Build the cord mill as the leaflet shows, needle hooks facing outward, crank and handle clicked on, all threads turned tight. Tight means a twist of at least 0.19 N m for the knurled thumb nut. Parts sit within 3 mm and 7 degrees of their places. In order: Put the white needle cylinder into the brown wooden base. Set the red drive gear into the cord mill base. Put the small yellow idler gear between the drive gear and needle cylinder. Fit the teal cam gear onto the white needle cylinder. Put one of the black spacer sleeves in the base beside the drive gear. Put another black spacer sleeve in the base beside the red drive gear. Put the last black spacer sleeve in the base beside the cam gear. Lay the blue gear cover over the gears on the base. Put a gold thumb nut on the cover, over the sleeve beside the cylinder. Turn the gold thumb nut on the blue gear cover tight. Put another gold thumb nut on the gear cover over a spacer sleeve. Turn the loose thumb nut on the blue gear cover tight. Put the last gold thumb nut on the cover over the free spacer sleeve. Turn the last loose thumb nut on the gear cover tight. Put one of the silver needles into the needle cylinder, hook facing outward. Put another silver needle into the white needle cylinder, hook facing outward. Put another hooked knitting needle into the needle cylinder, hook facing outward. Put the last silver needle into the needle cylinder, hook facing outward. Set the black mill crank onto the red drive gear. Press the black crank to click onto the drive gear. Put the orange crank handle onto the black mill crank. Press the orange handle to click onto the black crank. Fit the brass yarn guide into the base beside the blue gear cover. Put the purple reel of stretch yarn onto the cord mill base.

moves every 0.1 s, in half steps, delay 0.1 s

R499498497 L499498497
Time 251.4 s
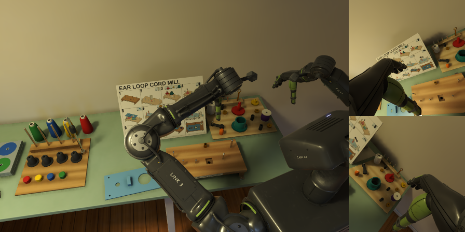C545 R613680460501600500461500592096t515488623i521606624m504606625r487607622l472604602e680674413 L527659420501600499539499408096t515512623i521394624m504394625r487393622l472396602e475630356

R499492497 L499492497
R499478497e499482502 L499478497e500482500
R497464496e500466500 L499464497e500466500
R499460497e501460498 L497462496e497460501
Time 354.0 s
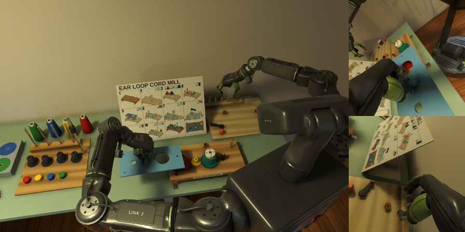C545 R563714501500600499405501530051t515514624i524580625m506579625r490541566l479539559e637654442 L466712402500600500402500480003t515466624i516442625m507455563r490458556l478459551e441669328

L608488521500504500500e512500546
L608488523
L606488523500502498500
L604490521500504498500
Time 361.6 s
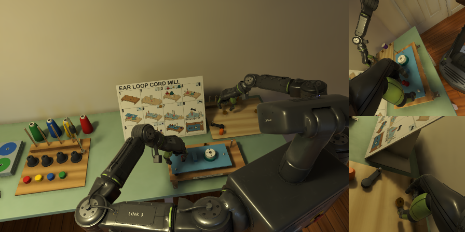C545 R563738500500600499405501530026t515519625i515575625m506544575r490541566l479539559e633665443 L492710397503600501406504465025t515481624i515426625m507456574r490459566l479461560e440668322

Rt501507499i501493499m500500498r500500499l500501499 L420468434498478502500
Rt500503500i500497500m500500499r500499500l501500500 L418466434498478502500
Rt501508499i501492499m500500498r500500499l501500499 L420466434498478502500
Rt499498501i499504501m500500501r500500501l500500501 L420468434498476502500
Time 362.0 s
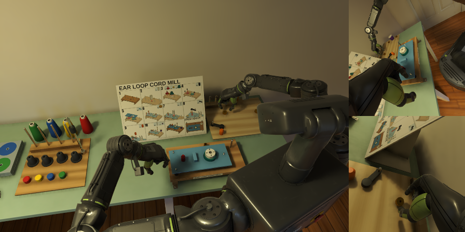C545 R563738500500600499405501530019t516522624i516570625m506544573r490541565l479539559e633665443 L475703382503600501414503449025t515481625i515426625m507456574r490459566l479461560e440662300

L420468434498476502500
L418466436498478502500
Rt500498500 L420466436498478502500
L420466434500476502500
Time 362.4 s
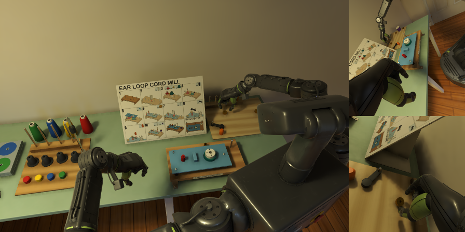C545 R563738500500600499405501530022t515521625i515573626m506544574r490541566l478539560e633665443 L457696368502600500424501435025t515481625i515426625m507456574r490459566l479461560e445657282

L420468434500476502500
L429480442498480502500
L448500456498486500500
L467510473498490500500
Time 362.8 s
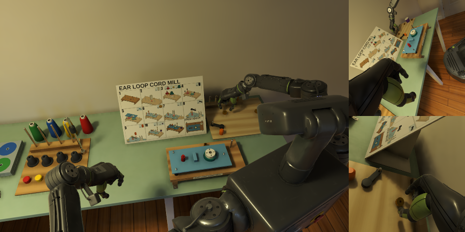C545 R563738500500600499405501530023t515520624i515573626m506544574r490541566l478539560e633665443 L440690354501600500436501423025t515481625i515426625m507456574r490459566l479461560e451653271

L488506488
L500500498500500502500
hold
L502496498
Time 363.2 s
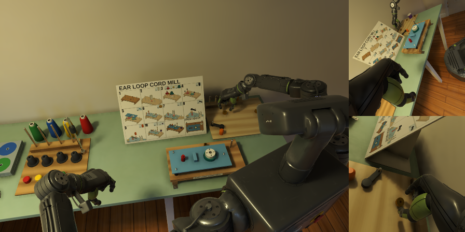C545 R563738500500600499405501530023t515520624i515573626m506544574r490541566l478539560e633665443 L436692351501600500440500420025t515481625i515426625m507456574r490459566l479461560e452652269

R502508498
R500524500
R500534500500498502500t500506500i500493500
R500532498
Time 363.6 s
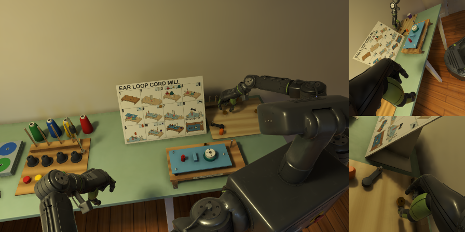C545 R563741500500600499405501530023t515520624i515573626m506544574r490541566l478539560e632667443 L436692351500600500440500420025t515481625i515426625m507456574r490459566l479461560e452652269

R500520498i500493500
Rt500505500i501493500
R502500500t500504500i501493500
Rt500504500i501492499
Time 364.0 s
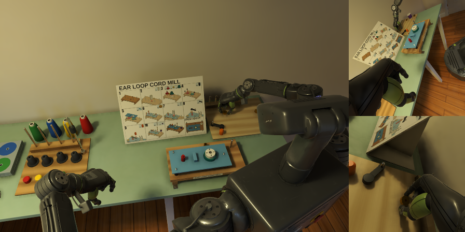C545 R562746500500600499404500529013t515527624i515566626m506544574r490541566l478539560e631670442 L436692351500600500439500420025t515481625i515426625m507456574r490459566l479461560e452652269

Rt500501500i500496499
Rt501508498i501491497m500500499r500500499l501500499
R504500499t501515496i502485495m500500497r500500497l501500497
Rt502519494i503482494
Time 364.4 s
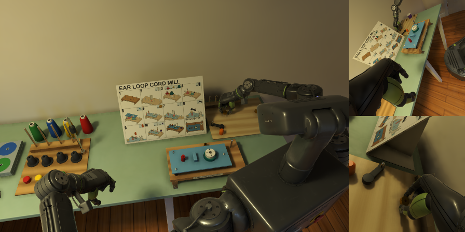C545 R562746500500600499404500529010t515528625i516562626m506544574r490541566l478539560e631670442 L435692351501600500440500420025t515481625i515426625m507456574r490459566l479461560e452652269

Rm500500497r500500497
Ri503482494m500500497r500500497l501500497
Rm500500497
Rm500500497r500500497
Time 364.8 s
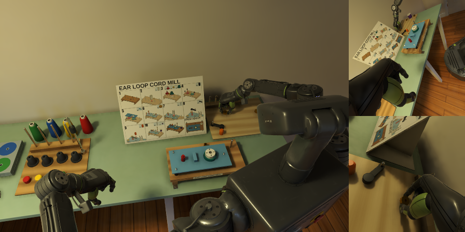C545 R563746500500600499404500529008t515530624i516562626m507544570r490540562l479539556e631670442 L436692351501600500439500420025t515481625i515426625m507456574r490459566l479461560e452652269

Ri502481493m500500497r500500497l500500498
R501490492500494500500
R499472482502482500500m500500497r500501497l500500498
R493458463502460500500
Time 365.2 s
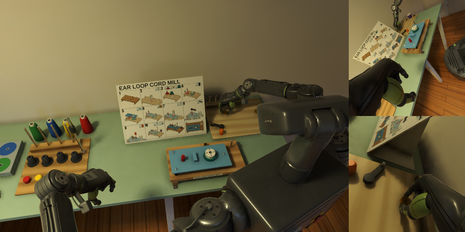C545 R563745499500600499404500528009t515529624i515562626m507544567r490540559l479539553e632670442 L436692351501600500439500420025t515481625i515426625m507456574r490459566l479461560e452652269

R489456434500430500500
R486460415500410500500m500501498r499501499l500501499e487492504
R484466409500404500500e475490507
R482468409500402500500e467490507 Le498506502
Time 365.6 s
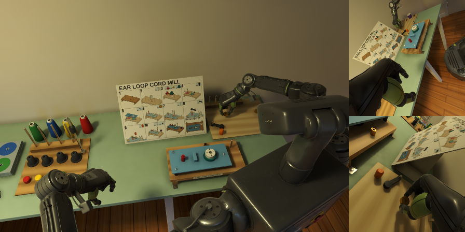C545 R561737487500600500402500482009t515529624i515562626m507544564r490541557l479540552e632668442 L436692351500600500439500420025t515481625i515426625m507456574r490459566l479461560e452652269

R483470407500402500500m500500499r500501499l500501499e460494509
R485470407500402500500e458488508
R485468407498402500500e453486507
R485470407498400498500e445488506
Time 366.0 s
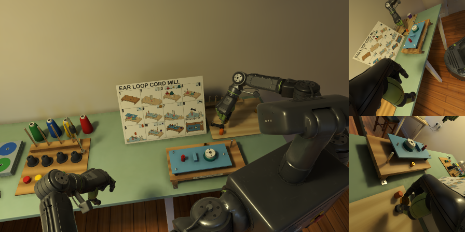C545 R557731468500600501438500421009t515529624i515562626m507545563r490542556l478541551e625666444 L435692351501600500440500420025t515481625i515426625m507456574r490459566l479461560e452653269

R485468407500400498500e443482506
R485470407500402498500e441484504
R487472407498402498500e443484500
R485470407498402500500e436480499
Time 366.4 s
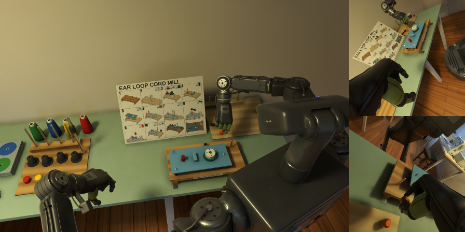C545 R553725448500600501507500400009t515529624i515562626m507545563r490542556l478541551e615663445 L435692351501600500440500420025t515481625i515426625m507456574r490459566l479461560e452653269

R485470407498402500500e430470496
R486474411500406498500e424456491
R487482417500412498500e425448486 Le500496500
R491496434498430500500e439466485
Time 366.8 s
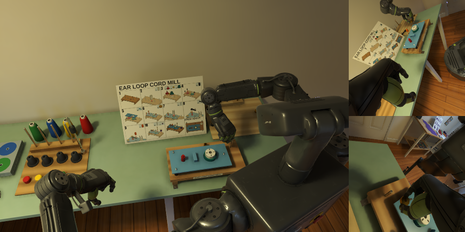C545 R550719428501600500572500430009t515529624i515562626m507545563r490542556l478541551e601656444 L435692351501600500439500420025t515481625i515426625m507456574r490459566l479461560e452653269

R498516455498456500500e457496488
R499516478500478500500e477506495 Le500500502
hold
hold
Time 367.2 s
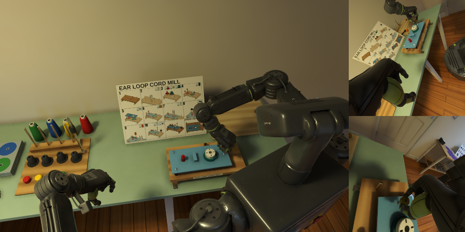C545 R548721418501600500592499462009t515529624i515562626m507545563r490542556l478541551e591652442 L435692351501600499439500420025t515481625i515426625m507456574r490459566l479461560e452654269

R502500500498500500500
R502498498
hold
hold
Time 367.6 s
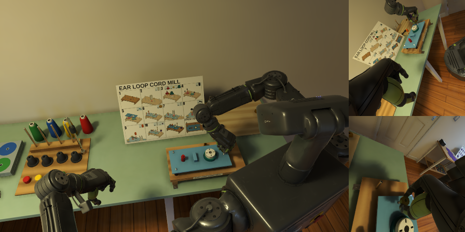C545 R548721418501600499593498462009t515529624i515562626m507545563r490542556l478541551e591653442 L435692351501600500440500420025t515481625i515426625m507456574r490459566l479461560e452653269

R504510501502500500500
R506520501
R506518499502500500500
R504510499
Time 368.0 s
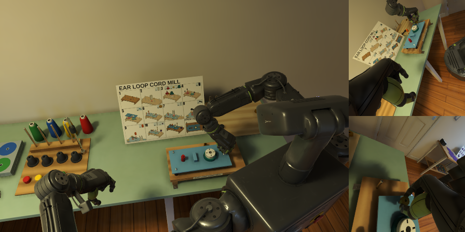C545 R548723418502600500593499463009t515529624i515562626m507545563r490542556l478541551e591654442 L435692351501600500440500420025t515481625i515426625m507456574r490459566l479461560e452653269

R502510500
R502512500
R502508498
hold
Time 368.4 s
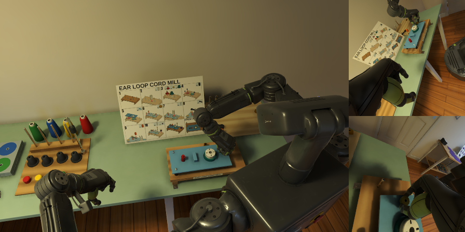C545 R549726418501600501593499462009t515529624i515562626m507545563r490542556l478541551e591656442 L435692351501600500440500420025t515481625i515426625m507456574r490459566l479461560e452653269

hold
R502498500500526500500
R502500500502554500500e525504508
R502500500502578500500
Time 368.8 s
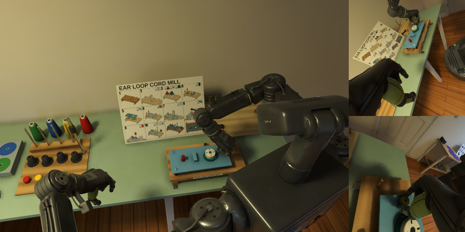C545 R548726418502600501590499456009t515529624i515561626m507545563r490542556l478541551e591656442 L435692351501600500440500420025t515481625i515426625m507456574r490459566l479461560e452653269

R502500500502594502500e559504514
R502500500500602502500
R502498500502602502500
R502500502502602502500e584498506
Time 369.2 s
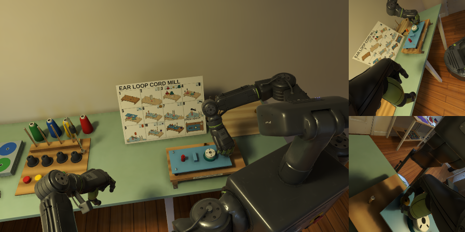C545 R549726418502600501544500410009t514529624i515562626m507545563r490542556l478541551e604658445 L436692351501600500439500420025t515481625i515426625m507456574r490459566l479461560e452654269

R502500502502604502500
R502500502502604502500
R502500502502604502500e588484488
R503500505502602502500
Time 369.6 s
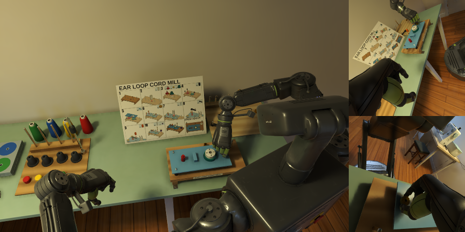C545 R548726418503600501470501405009t514530624i515562626m507545563r490542556l478541551e622657445 L436692351501600500440500420025t515481625i515426625m507456574r490459566l479461560e452653269

R503500505502598502500e565462485
R504500503502582502500e540456487
R504500503502564502500
R504500503502554500500e503456494
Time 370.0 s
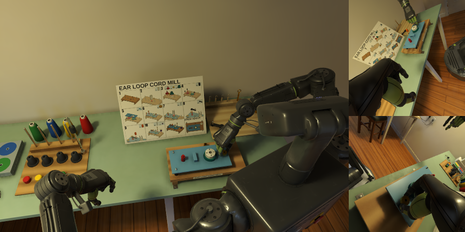C545 R548726417502600500415502447009t515530624i515563626m507545563r490542556l478541551e635650442 L436692350501600500440500420025t515481625i515426625m507456574r490459566l479461560e452653269

R504500503500550500500
R506502501500550500500
R506502501502552500500
R506500501502554500500
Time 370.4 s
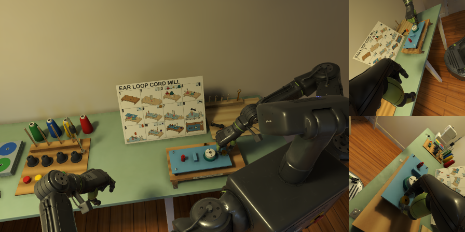C545 R548726417502600499401501483009t515530624i515563626m507545563r490542556l478541551e637645441 L435692351501600500440500420025t515481625i515426625m507456574r490459566l479461560e452653269

R506502501502560498500
R506502501502576498500e481548507
R506502501502592500500
R506502501502602500500e423548517
